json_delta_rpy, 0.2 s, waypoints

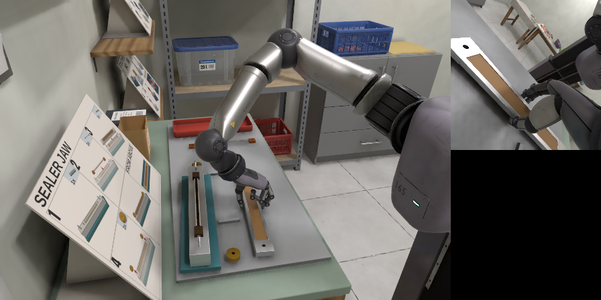R 367 -190 29, 0 0 -100, -100 5 0, 33, tips 13 14 104, 21 60 106, 5 60 106, -8 36 47. Base. Camera 525 413 544, -13 -85 -51, -99 16 -1

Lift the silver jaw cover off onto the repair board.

{"arm": {"position": {"x": -0.2, "y": 0.1, "z": -4.5}, "rotation": {"roll": 0.5, "pitch": -0.2, "yaw": 0.5}, "grip": 0.23, "thumb": {"thumb_x": 0.9, "thumb_y": 14.1, "thumb_z": -2.1}, "index": {"index_x": -0.9, "index_y": -7.9, "index_z": -1.6}, "middle": {"middle_x": -0.9, "middle_y": -8.0, "middle_z": -2.6}, "ring": {"ring_x": 0.0, "ring_y": -0.9, "ring_z": 0.8}}, "base": {"forward": 0.0, "left": -0.1, "turn_left": 0.0}}
